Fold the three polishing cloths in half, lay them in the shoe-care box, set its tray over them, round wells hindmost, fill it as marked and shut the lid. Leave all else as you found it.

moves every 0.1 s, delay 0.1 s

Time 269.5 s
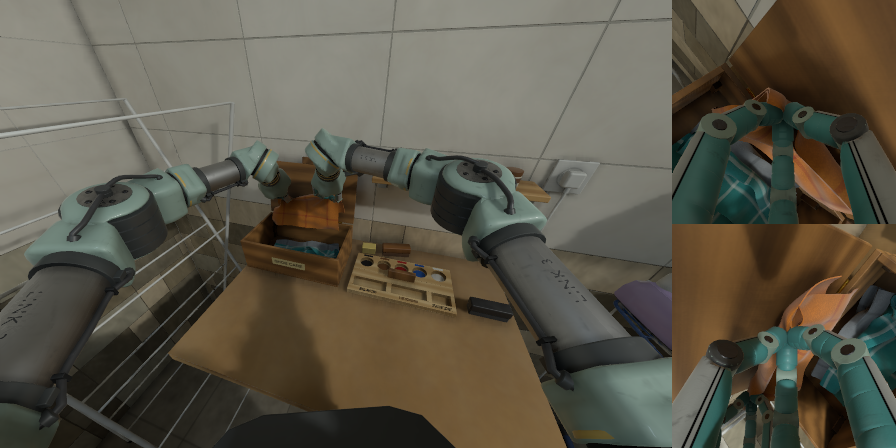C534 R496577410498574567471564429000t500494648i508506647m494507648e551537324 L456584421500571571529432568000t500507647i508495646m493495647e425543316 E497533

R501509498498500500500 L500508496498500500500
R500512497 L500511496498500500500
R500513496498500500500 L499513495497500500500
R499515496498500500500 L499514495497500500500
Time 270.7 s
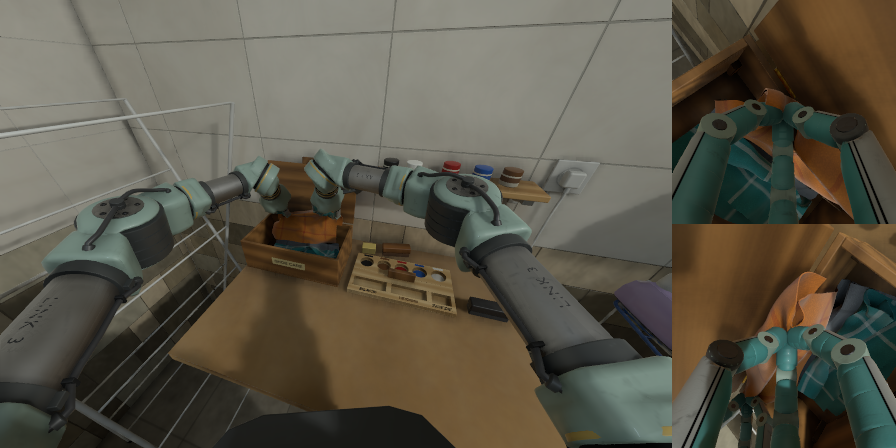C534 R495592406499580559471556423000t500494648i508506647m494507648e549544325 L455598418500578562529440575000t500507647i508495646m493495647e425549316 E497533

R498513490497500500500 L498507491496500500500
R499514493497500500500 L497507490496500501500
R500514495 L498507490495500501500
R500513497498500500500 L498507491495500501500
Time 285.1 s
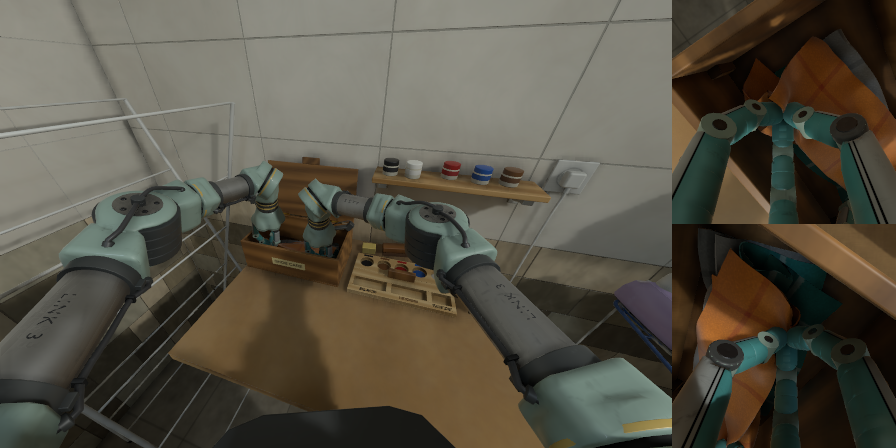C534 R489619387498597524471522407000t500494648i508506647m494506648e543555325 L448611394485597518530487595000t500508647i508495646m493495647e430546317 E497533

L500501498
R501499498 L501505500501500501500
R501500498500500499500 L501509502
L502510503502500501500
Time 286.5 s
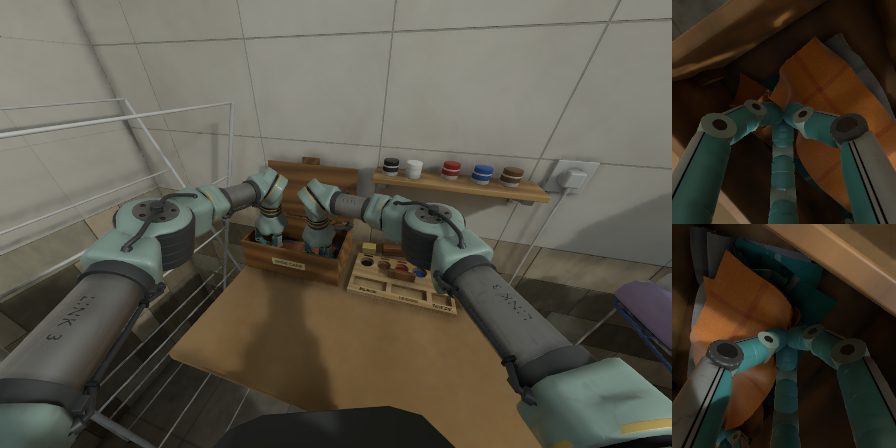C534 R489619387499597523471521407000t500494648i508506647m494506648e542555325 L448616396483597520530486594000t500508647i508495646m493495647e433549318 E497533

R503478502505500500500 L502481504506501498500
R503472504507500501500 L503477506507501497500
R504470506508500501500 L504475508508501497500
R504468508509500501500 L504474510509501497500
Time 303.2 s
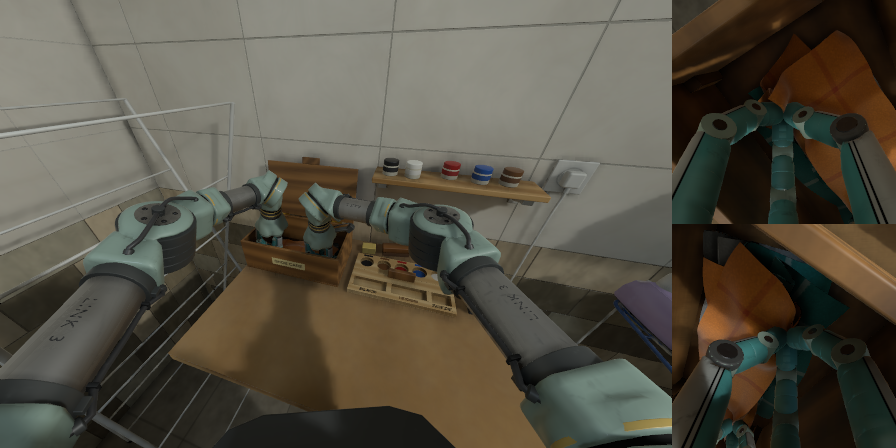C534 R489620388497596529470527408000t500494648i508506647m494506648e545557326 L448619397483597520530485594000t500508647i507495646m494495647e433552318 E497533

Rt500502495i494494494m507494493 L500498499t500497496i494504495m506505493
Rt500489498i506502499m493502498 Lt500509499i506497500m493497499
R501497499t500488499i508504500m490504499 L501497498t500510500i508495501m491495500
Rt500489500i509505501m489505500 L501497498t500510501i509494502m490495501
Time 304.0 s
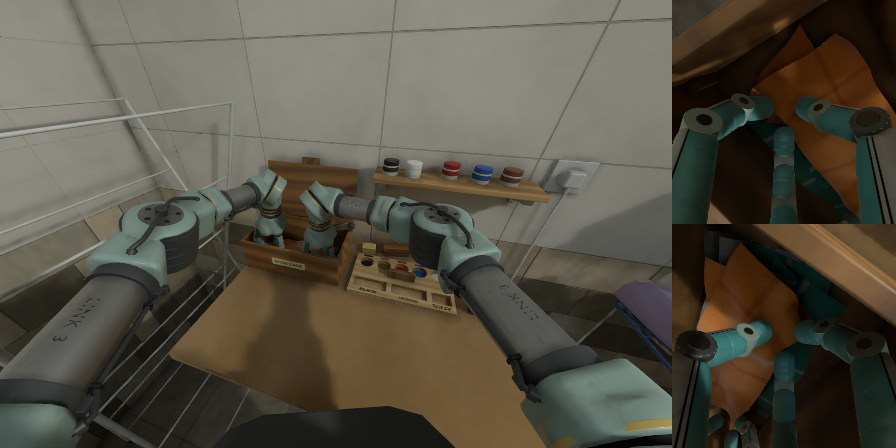C534 R489619388497596529471527408022t500481647i516509646m484510647e545556326 L448618397484597520529485594022t500519647i516491646m484491647e435551319 E497533

R501486498 L501488498501500501500
R501482499t500499500i501500501m499500500 L501484498502500501500t500501500i501500500m499500500
R500477498i501500500 L500479498502500501500
R501474497t500497500i502501500m498501500 L500476498502500501500t500502500i502499500m498499500
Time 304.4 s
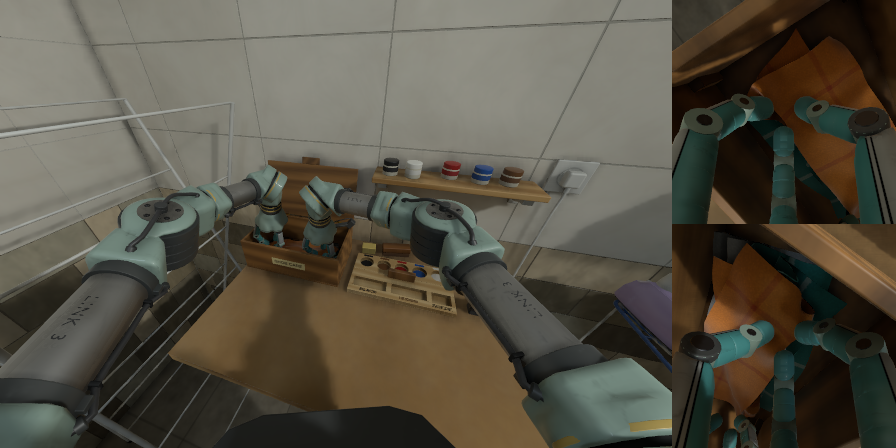C534 R489615388497596529471527408021t500482647i516509647m484509647e545552325 L449614398483596521530484594021t500519647i516491646m484491647e434549318 E497533

R501472496500500501500 L500475497502500501500
R502472495t500497500i503502500m497502500 L501475497502500501500t500503500i503498500m497498500
R502472494 L501475497502500501500t500503500
R503473493499500501500t500497500i503502500m497502500 L500475497502500501500t500504500i503498500m497498500
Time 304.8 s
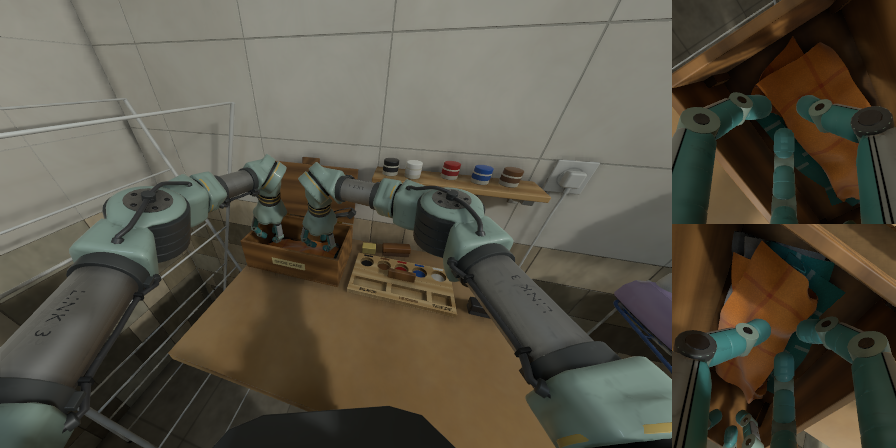C534 R489606387496596529471526408027t500478647i518511646m482511647e547547325 L449606398483596524530482594027t500521647i518489646m481489647e433543317 E497533

R504474492499500502500t500495500i505503500m495503500 L500475496t500505500i504497500m496497500
R505475490498500502500t500497500i503502500m497502500 L500476495501500501500
R506476487498499502500t500493500i506503500m494503500 L500477493t500506500i506497500m494497500
R507477485498499502500t500497500i503502500m497502500 L500478492500500502500t500503500i504498500m496498500
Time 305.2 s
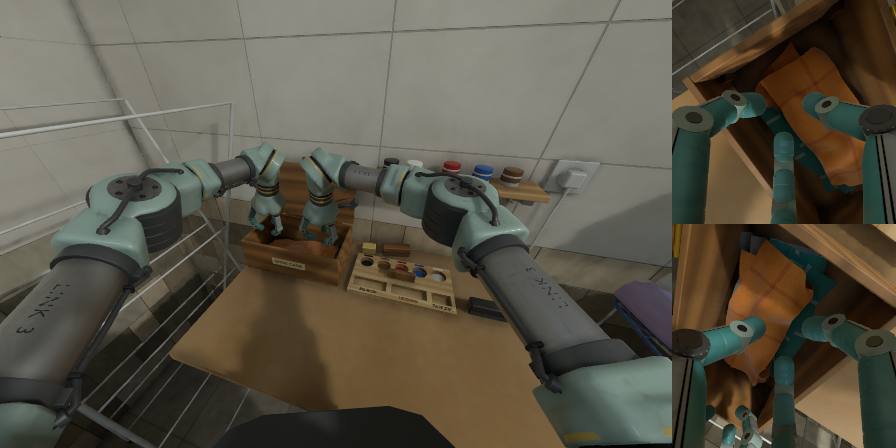C534 R490597385494596527471524408036t500474647i523513646m477513647e550541325 L449597397482595525530481593037t500527647i522487646m477487647e432538316 E497533

R507479485498500502500t500493500i506504500m494504500 L499479492t500506500i506497500m494497500
R507482485498500502500t500497500i503502500m497502500 L500481491t500503500i503498500m497498500
R506486487t500495500i505503500m495503500 L500485492500500501500t500505500i505497500m495497500
R505490489 L500489494m497498500
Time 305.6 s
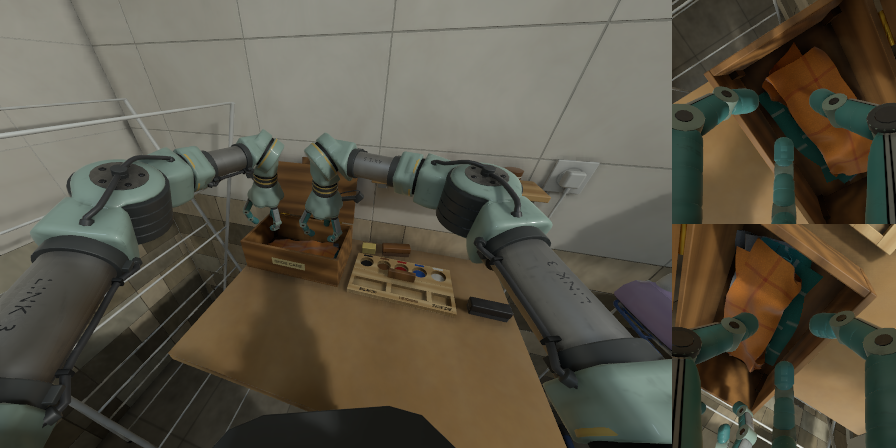C534 R493590380492596525470522407049t500468647i528516647m472516647e555537324 L448591395480595525530482593049t500532647i528484647m472484647e431533315 E497533

R503494493499500500500 L500493496
L500496497
R500498498
hold
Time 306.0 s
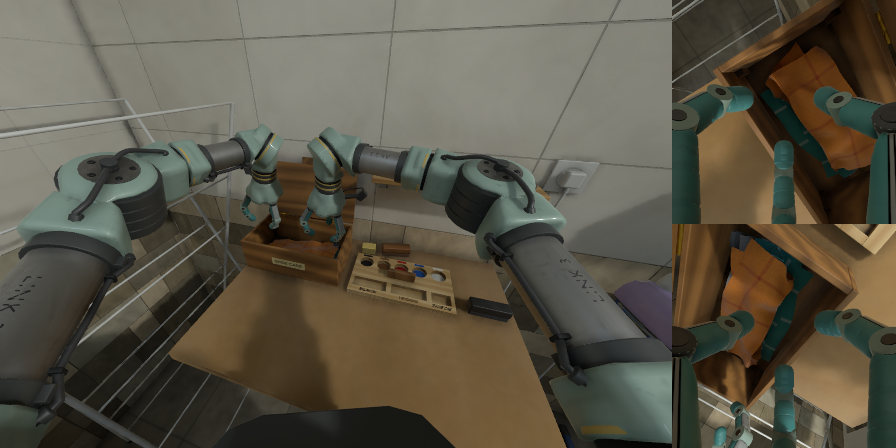C534 R493589378492597524471521407055t500465647i531518647m469518647e556536324 L448589394479595525531482593055t500535647i531482647m469482647e431532315 E497533

hold
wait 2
E506499
E524496
E552492
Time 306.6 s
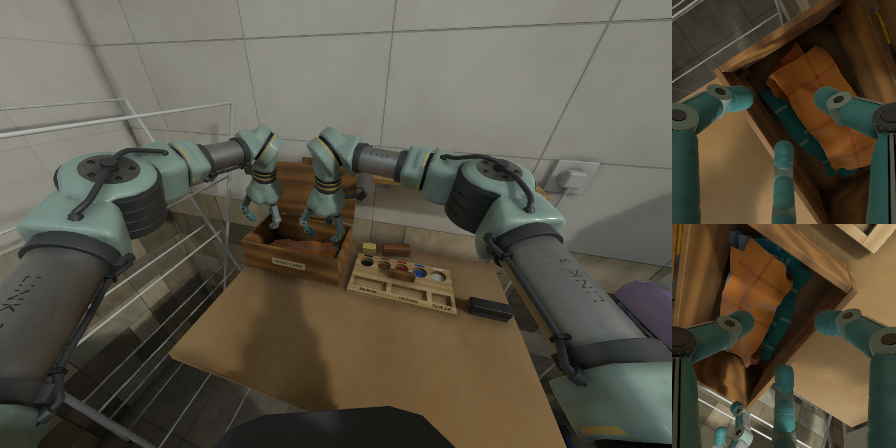C534 R495589378492597524469521407055t500465647i531518647m469518647e557536323 L450589395480595525532482593055t500535647i531482647m469482647e432532315 E497533

E583488
E613484
E637480
E654477
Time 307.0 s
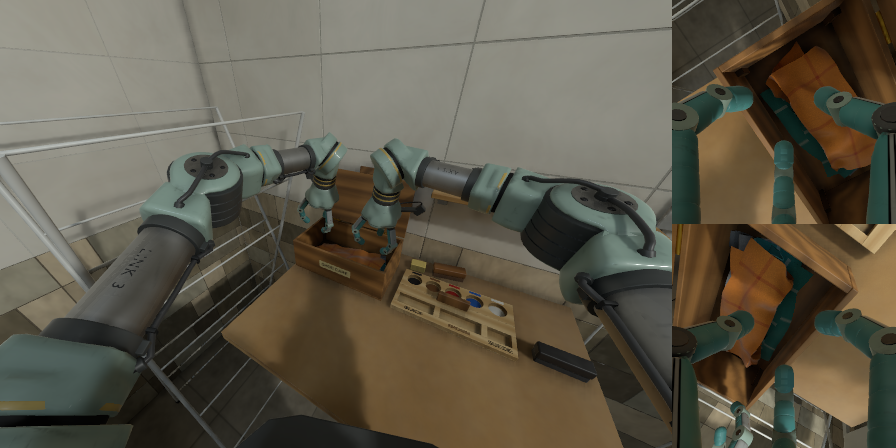C531 R538590374499597525445521419055t500465647i531518647m469518647e582537303 L499590402488595530557482580055t500535647i531482647m469482647e459533331 E514531

E662476
E661476
E652478
E634480
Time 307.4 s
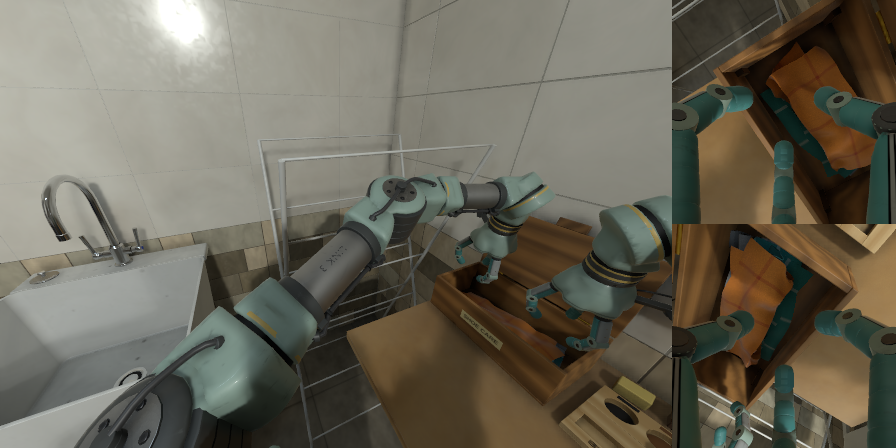C525 R627592309517597519404521479055t500465647i531518647m469518647e611540227 L619592356512595530596482520055t500535647i531482647m469482647e541536332 E557524

E610484
E579488
hold
hold
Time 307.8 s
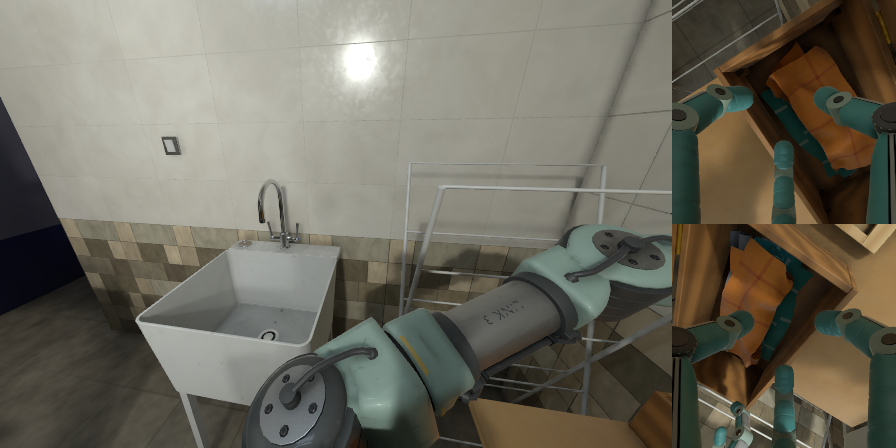C521 R650594248523597510404521521055t500465647i531518647m469518647e601541181 L662594295523595523596482478055t500535647i531482647m469482647e581537305 E582521

hold
hold
hold
hold
hold
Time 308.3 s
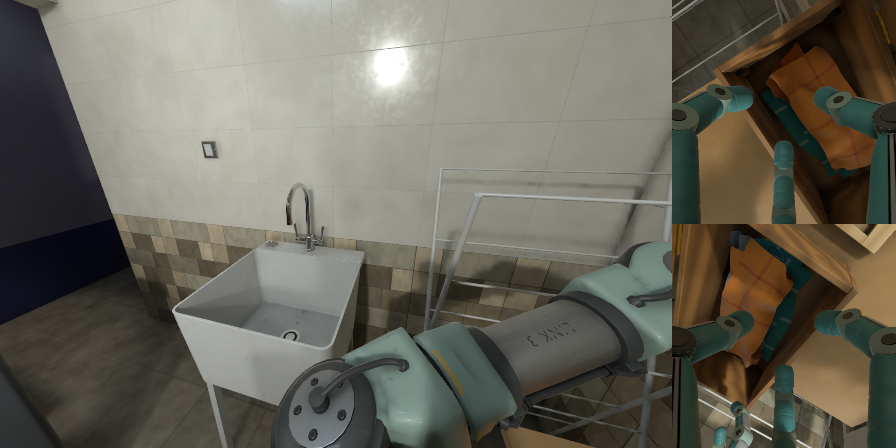C520 R651594238524597509406521528055t500465647i531518647m469518647e598541174 L666594283525595521594482471055t500535647i531482647m469482647e587538299 E586520

E499501
E488503
E467506
E440510
E413515
E387520
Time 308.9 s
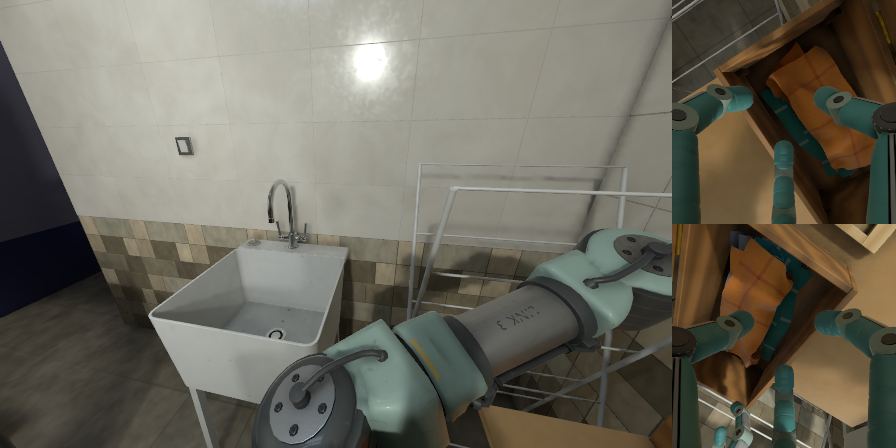C521 R649594254523597511404521517055t500465647i531518647m469518647e603541185 L659594301522595523597482481055t500535647i531482647m469482647e578537308 E579521

E364524
E346528
E333530
E325531
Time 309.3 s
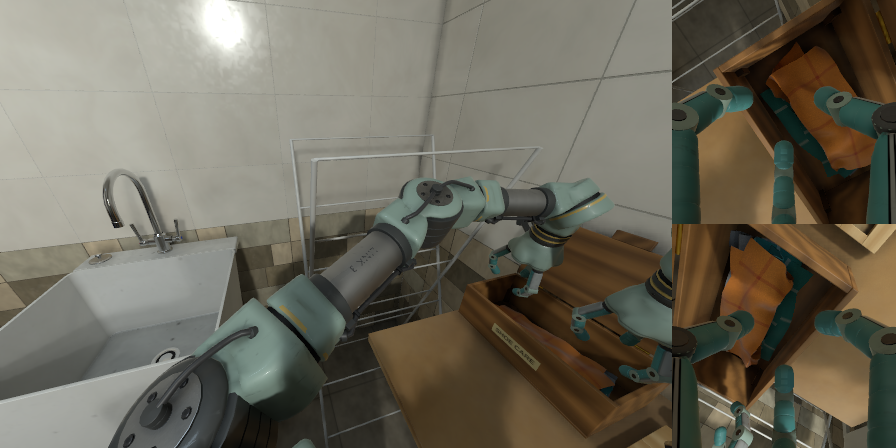C527 R615591326514597521408521466055t500465647i531518647m469518647e610539243 L600591371507595532593482533055t500535647i531482647m469482647e526535336 E549527

E323531
E327531
E336529
E351527
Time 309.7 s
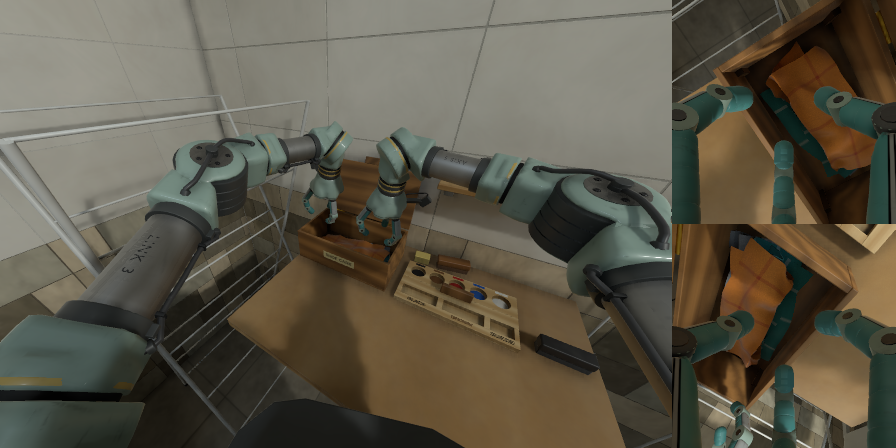C536 R504588379493597525464521409055t500465647i531518647m469518647e563535320 L460588398481595526537482591055t500535647i531482647m469482647e437532320 E501535

E371523
E394519
E421514
E451509
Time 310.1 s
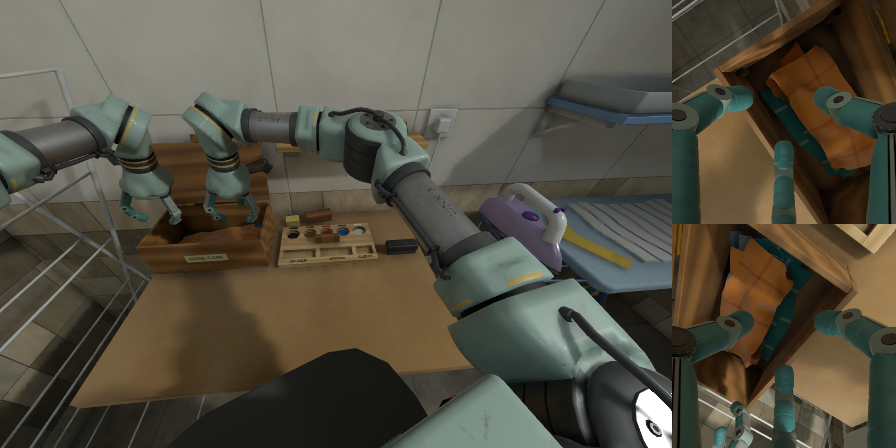C541 R431586362482597518512521403055t500465647i531518647m469518647e511534339 L383586358471595514488482598055t500535647i531482647m469482647e401530278 E472540

hold
hold
hold
hold
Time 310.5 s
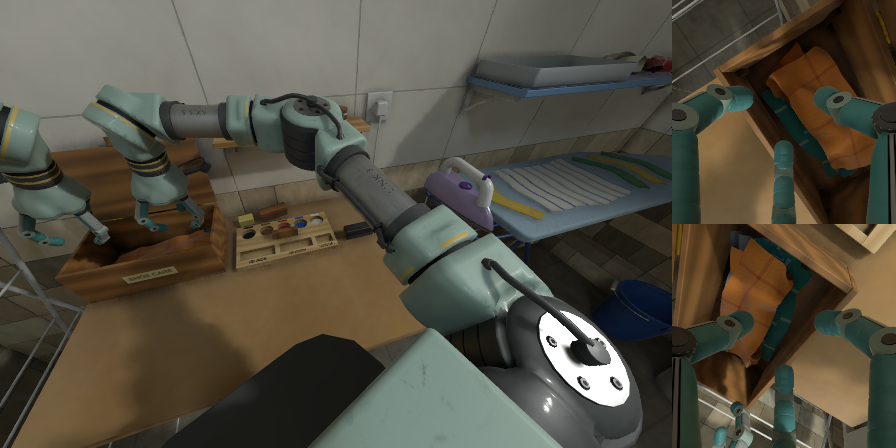C543 R410585349480597515529521406055t500465647i531518647m469518647e492533339 L363586336469595509472482594055t500535647i531482647m469482647e394529261 E462542

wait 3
L502498499
L502496499
Re497505501 L502494498e503500505
Re498503502 L501491498e502497504
Re498501502 L501488498e502494504
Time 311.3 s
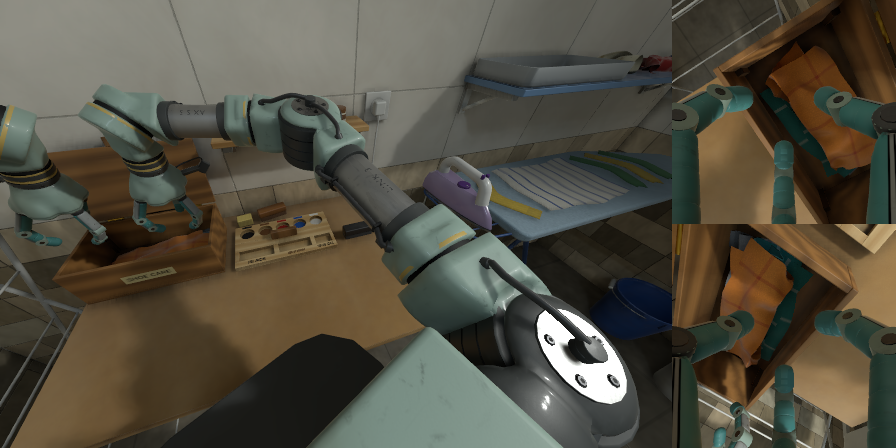C543 R410586348480597515529521406055t500465647i531518647m469518647e492534340 L363585336469595509472482594055t500535647i531482647m469482647e394528261 E462542

R501500499e498498502 L501486499e503491505
Re498498502 L502484498e503489505
Re498496502 L501481499e503486505
Re498495502 L502480498e503485505
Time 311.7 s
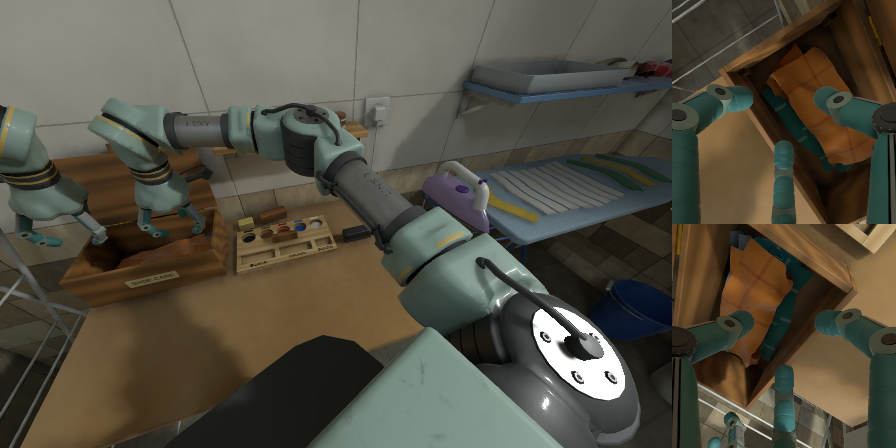C543 R410591348479597515529521406055t500465647i531518647m469518647e492537341 L363585336469595509472482594055t500535647i531482647m469482647e394528261 E462542

Re498494502 L501477498e503483505
Re498494501 L502476498e503481505
Re498494502 L501474498e503479505
Re498493501 L501473499e503478505
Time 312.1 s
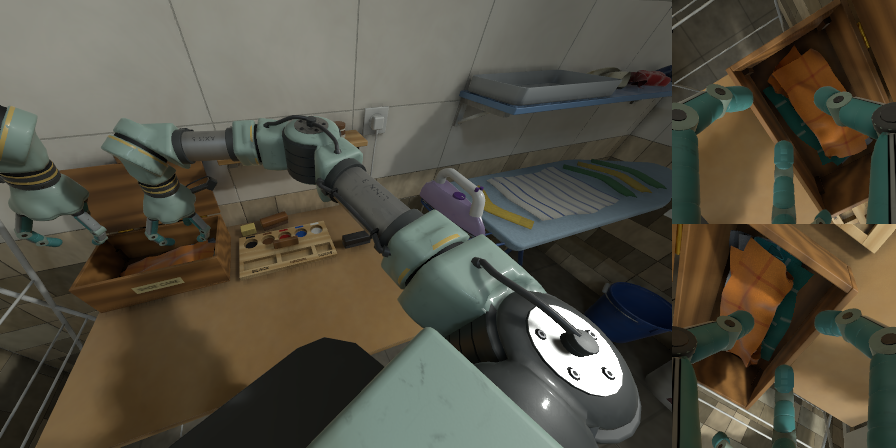C543 R410598348480597515529521406055t500465647i531518647m469518647e492541341 L363585336469595509472482594055t500535647i531482647m469482647e394529260 E462542

Re498493501 L501472499e503477505
Re498492500 L501471498e503477505
Re498493500 L502471498e504477505
Re498494500 L502471498e504478505
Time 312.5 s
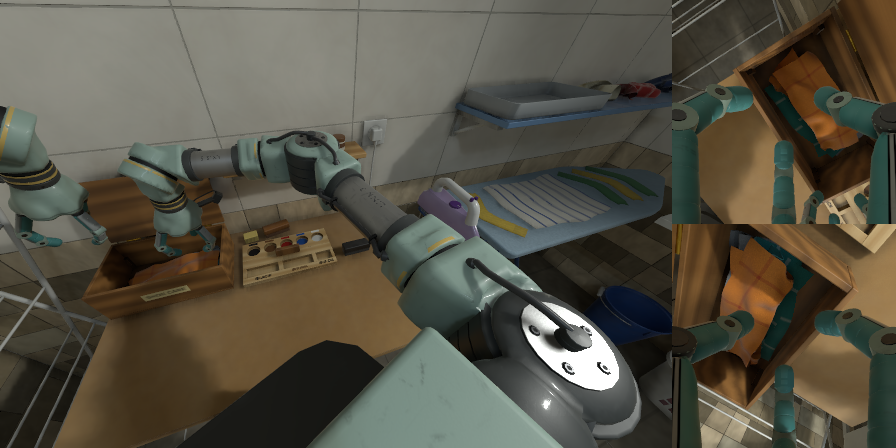C543 R410607348480597515529521406055t500465647i531518647m469518647e492548342 L363585336469595509472482594055t500535647i531482647m469482647e394529260 E462542

Re498494499 L502471498e504478506
Re497493499 L502471499e504478506
Re497493498 L502472499e504477506
Re497492498 L501473498e503478506
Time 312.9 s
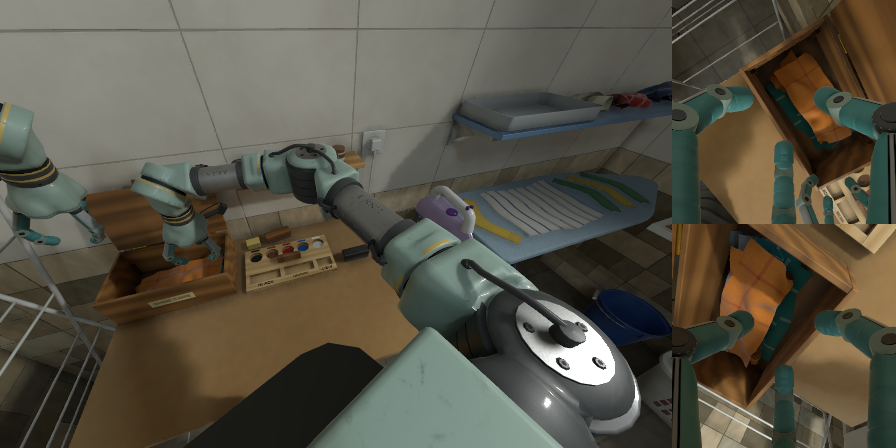C543 R410617348480597515529521406055t500465647i531518647m469518647e492553342 L363584336469595509472482594055t500535647i531482647m469482647e394527260 E462542

Re497493497 L501474498e503479505
Re497493497 L501476498e503481505
Re497494497 L502478498e503482505
Re497494497 L502480498e503484505
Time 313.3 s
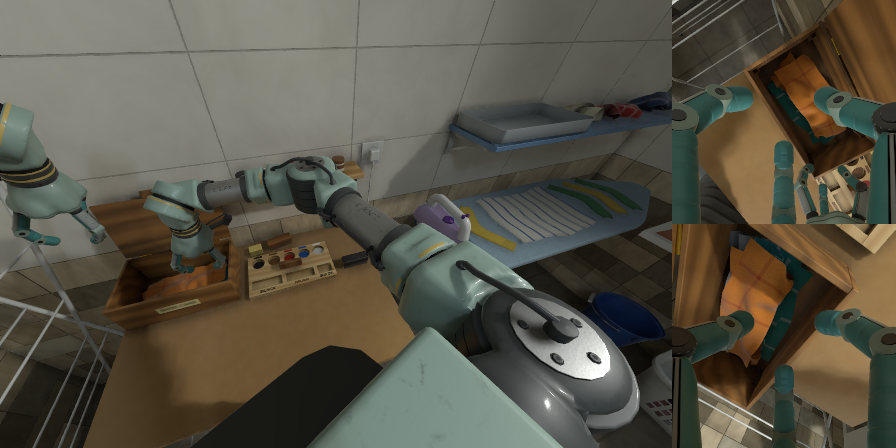C543 R410625348480597515529521406055t500465647i531518647m469518647e492559342 L363584336469595509472482594055t500535647i531482647m469482647e394529260 E462542

Re497495497 L502482498e503486505
R501498499e497496497 L501484498e503489505
Re497497497 L501487498e503493506
Re497498497 L501490498e503496506
